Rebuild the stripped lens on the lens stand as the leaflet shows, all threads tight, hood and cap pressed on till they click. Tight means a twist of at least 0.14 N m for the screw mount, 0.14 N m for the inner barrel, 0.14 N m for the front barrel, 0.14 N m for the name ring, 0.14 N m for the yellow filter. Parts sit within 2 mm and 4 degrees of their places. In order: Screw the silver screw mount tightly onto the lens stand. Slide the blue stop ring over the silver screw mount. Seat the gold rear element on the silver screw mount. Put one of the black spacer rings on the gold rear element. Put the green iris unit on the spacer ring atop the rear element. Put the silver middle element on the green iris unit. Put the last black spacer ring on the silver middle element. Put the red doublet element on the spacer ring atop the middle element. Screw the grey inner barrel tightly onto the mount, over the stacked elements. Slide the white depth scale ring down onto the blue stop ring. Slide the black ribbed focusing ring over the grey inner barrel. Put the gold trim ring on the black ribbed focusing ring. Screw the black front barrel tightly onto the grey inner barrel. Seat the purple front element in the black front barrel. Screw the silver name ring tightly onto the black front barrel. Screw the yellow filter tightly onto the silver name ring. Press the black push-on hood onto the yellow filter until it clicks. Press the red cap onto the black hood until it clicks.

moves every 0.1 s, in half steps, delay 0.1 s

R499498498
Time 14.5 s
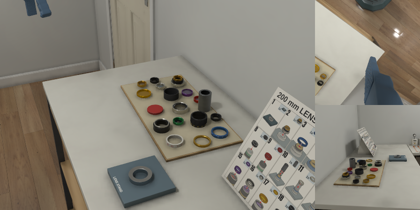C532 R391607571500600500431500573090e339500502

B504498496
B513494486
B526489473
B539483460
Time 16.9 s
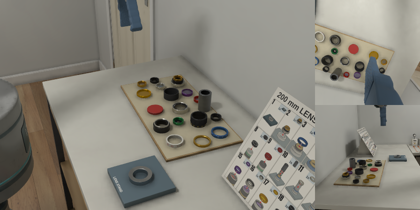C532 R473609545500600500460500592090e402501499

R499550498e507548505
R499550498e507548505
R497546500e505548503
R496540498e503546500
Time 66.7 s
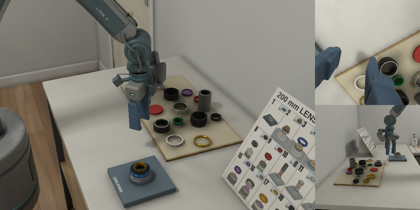C532 R488666500504599509542490590048e419535482

R497504632502522499500
R498506633502520499500
R498508633502520499500
R500508632502520499500
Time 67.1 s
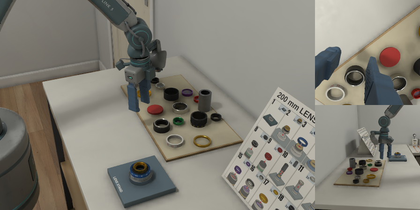C532 R488668527506599508555490583048e419538494

R499510630503522500500
R499512630503520500500
R500516632502520499500
R499518630502520499500
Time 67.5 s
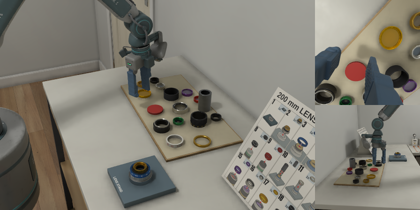C532 R487670553507599507566490574048e421543508

R497520626502522499500
R500520616502520499500
R499522601503518497500
R501522581504516499500
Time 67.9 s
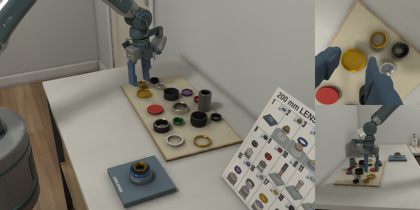C532 R487675578508599506576490564048e423553523

R500522555503514500500
R500520534502510499500
R499512514
R498504504
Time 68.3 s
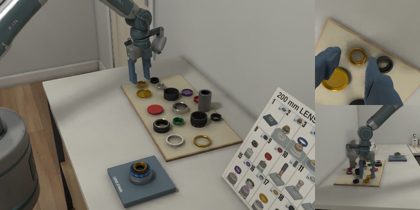C532 R487679589509599506581489557048e424561531

hold
R500498497501500502500
hold
hold
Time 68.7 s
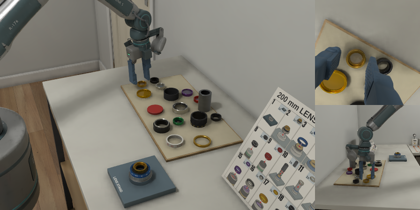C532 R487680589509599506581489557048e424561531

hold
hold
R497496497
R499496496
hold
R499496496
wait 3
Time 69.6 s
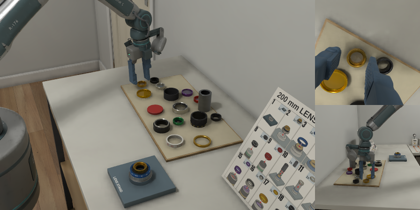C532 R487680589509599506581489557048e424561531

R500500497
R503504497
R504506499
R502506499
R499506498
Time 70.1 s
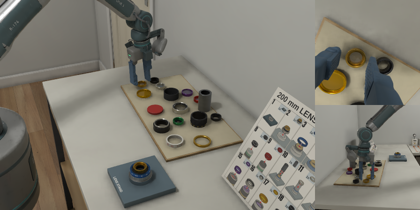C532 R488681589509599506581489557048e425562531

R497508497
R499508498
R499508498
R499506498
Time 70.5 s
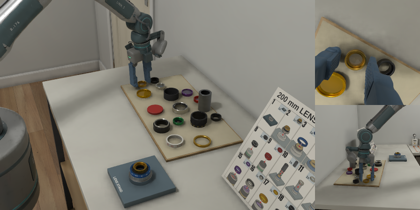C532 R488683589509599506581489557048e425563532

R499506498
R500504497
hold
hold
